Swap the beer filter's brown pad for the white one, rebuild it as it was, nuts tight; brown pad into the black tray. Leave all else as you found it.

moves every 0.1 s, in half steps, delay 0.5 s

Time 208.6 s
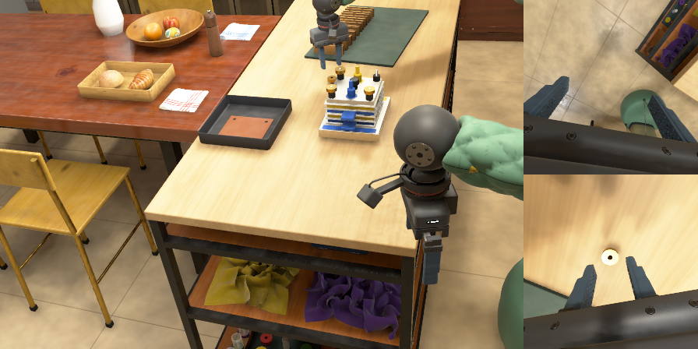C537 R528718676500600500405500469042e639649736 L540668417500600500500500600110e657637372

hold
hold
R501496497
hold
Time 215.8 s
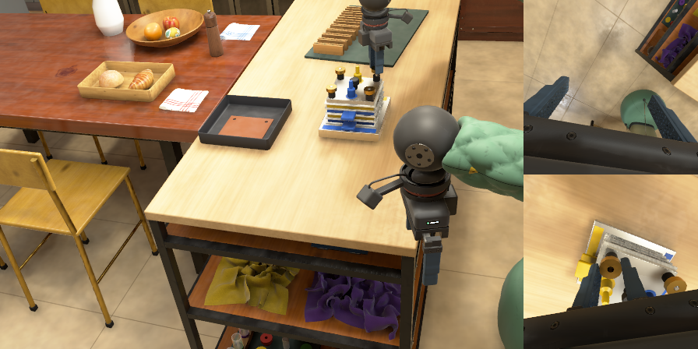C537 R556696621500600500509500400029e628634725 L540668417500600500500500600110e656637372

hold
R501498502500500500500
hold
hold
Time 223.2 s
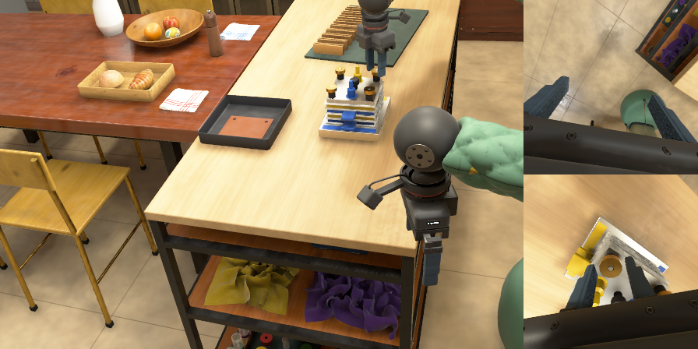C537 R555697621500600500548500412040e627636725 L540668417500600500500500600110e656637372

R502498504500516500500
R502498504500560500500e494490492
R502498504500598500500
R503498501500610500500e495480489
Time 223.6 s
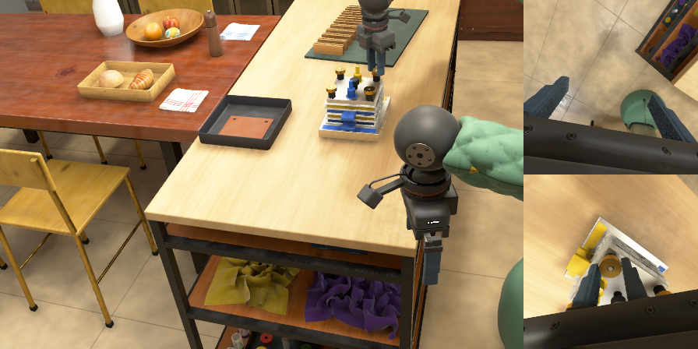C537 R555697621500600500548500412029e627636725 L540668417500600500500500600110e656637372

R503498501500612500500
R503498501500616500500e496478486
R503498501500614500500
R502498499500614500500e496476486
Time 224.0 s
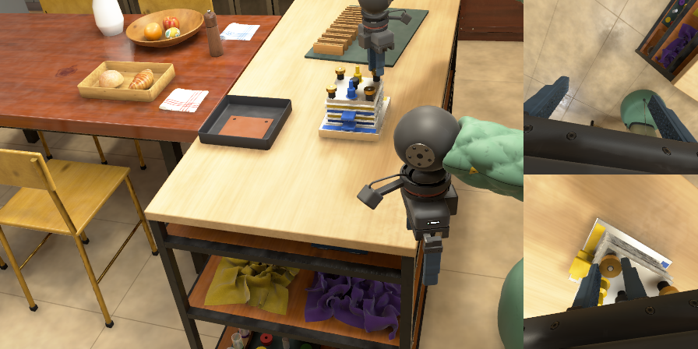C537 R555697621500600500521500402029e628634725 L540668417500600500500500600110e656637372

R502498499500614500500
R502498499500614500500e493476483
R500498500500614500500e496472484
R499498498500614500500
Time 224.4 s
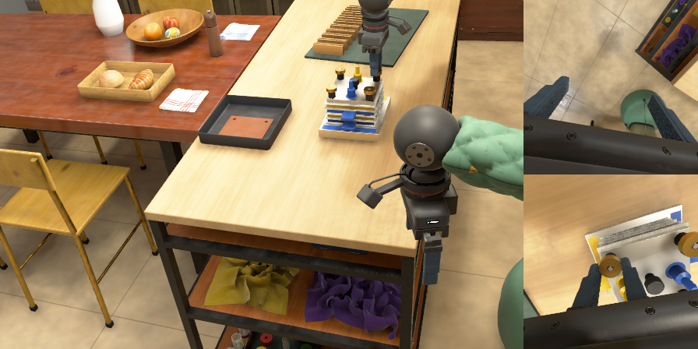C537 R555697621500600500442500419029e629630724 L540668417500600500500500600110e656637372

R499498498500614500500e495474483
R499498498500616500500
R497498499498612501500e498470481
R497498499499612503500
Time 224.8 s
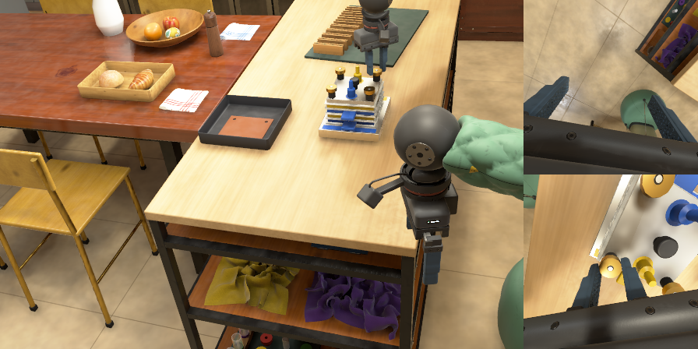C537 R556697622500600500401500489029e630625722 L540668417500600500500500600110e656637372

R499498503501610502500
R501498502500590500500e486520504
R501496502500578500500e481542512
R503496501501572502500
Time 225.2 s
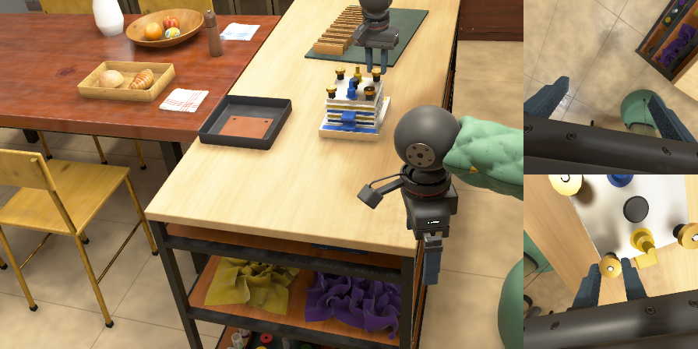C537 R556697621501600500424500565029e631619720 L540668417500600500500500600110e656637372

R503496501501564502500e486518502
R503496501501548502500e484524504
R503496501498532501500
R503496501498526501500
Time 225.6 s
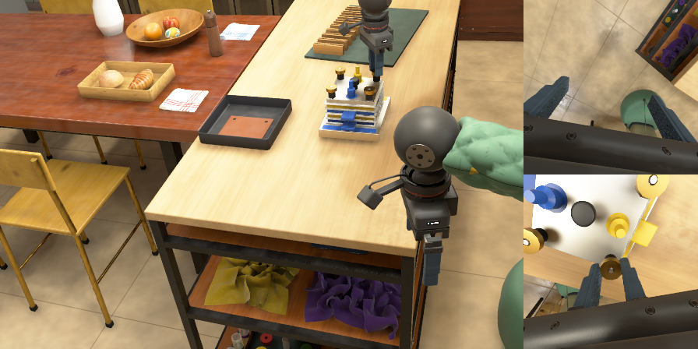C537 R555697621501600500487500599027e631621721 L540668417500600500500500600110e656637372

R503496501500526500500
R503496501500526500500
R502496499500526500500
R502496499500526500500
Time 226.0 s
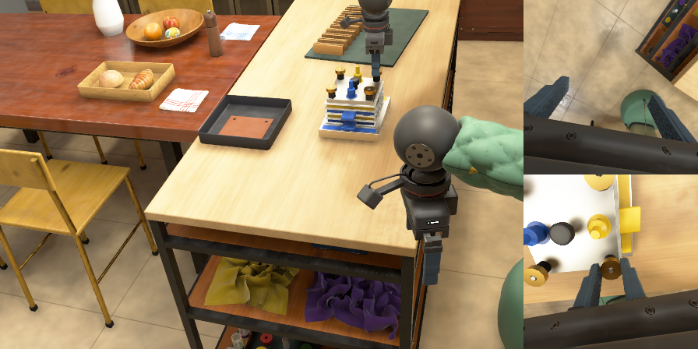C537 R555697621500600500527500596027e630624722 L540668417500600500500500600110e657637372

R502496499498524501500
R502496499498524501500
R502496499500526500500
R502496499500526500500
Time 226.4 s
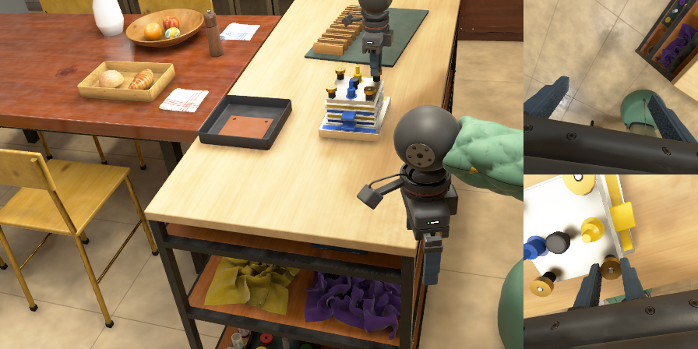C537 R555697621500600500543500590027e630623722 L540668417500600500500500600110e657637372

R502496499498526501500
R502496499498526501500e494490492
R502496499498526501500e491500493
R502496499498526501500e486516497
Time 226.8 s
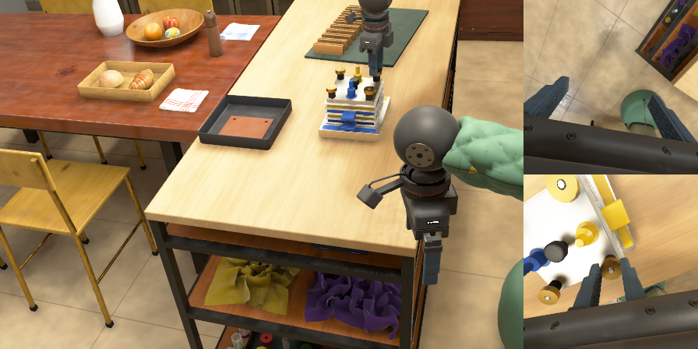C537 R555697621500600500558500582027e630623721 L540668417500600500500500600110e656637372

R502496499498526501500e486522502
R502496499498526501500
R502496499498526501500
R502496499498526501500
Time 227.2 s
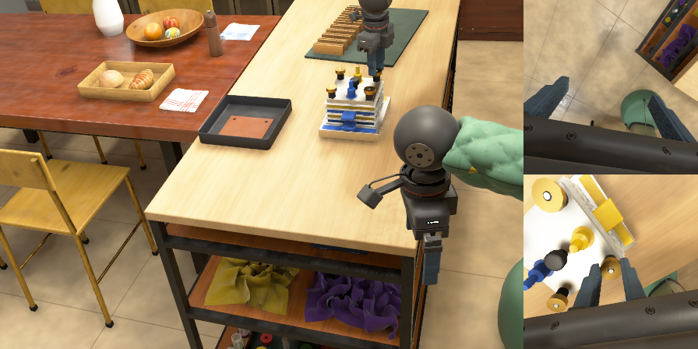C537 R555697621500600500571500570027e631622721 L540668417500600500500500600110e656637372

R502496499500526500500
R501496497500526500500
R501496497498526501500
R499496498498526501500
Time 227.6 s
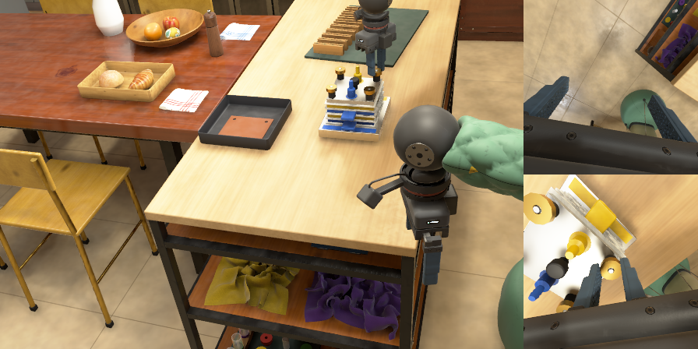C537 R556697622500600500582500557027e630624722 L540668417500600500500500600110e657637372

R500496500498526501500
R499496498498526501500
R499496498498528501500
R499496498498528501500
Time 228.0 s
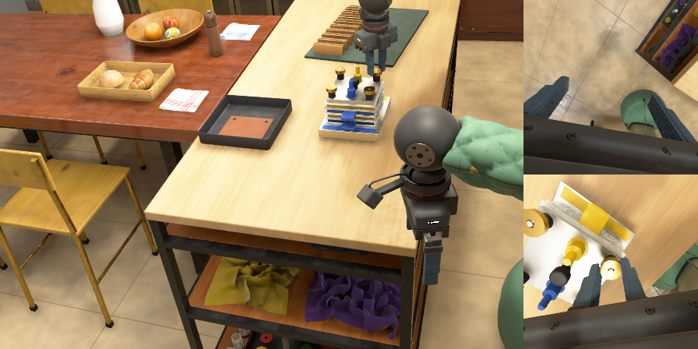C537 R556697622500600501591499542027e630623722 L540668417500600500500500600110e656637372

R499496498498526501500
R499496498498526501500e493490490
R503498501500498500500
hold
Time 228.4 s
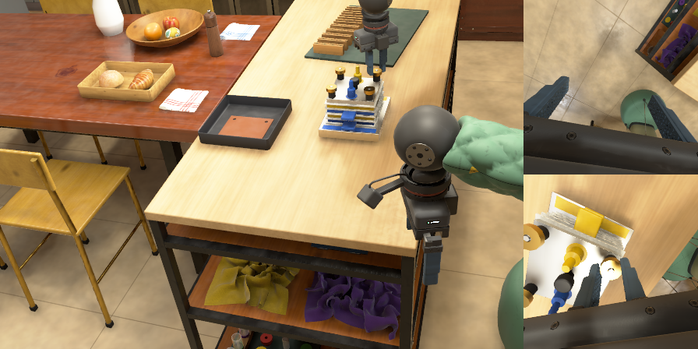C537 R556697622500600500596500528027e630623722 L540668417500600500500500600110e656637372

hold
hold
hold
R501498502498498501515
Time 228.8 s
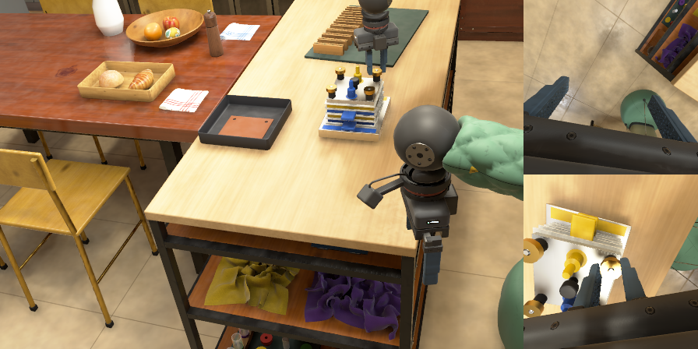C537 R556697622501600500599499511027e631621721 L540668417500600500500500600110e656637372

hold
hold
R503498501500498500500
hold
R503492501
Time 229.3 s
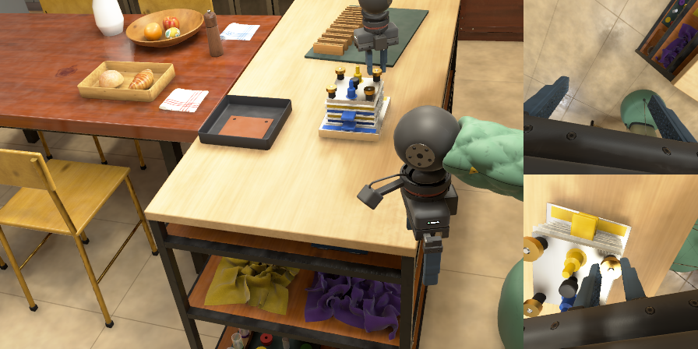C537 R556697622501600501599499515027e631621721 L540668417500600500500500600110e656637372

R501486502
R501478502500492500500
R498470501500478500500
R490468496500450500500
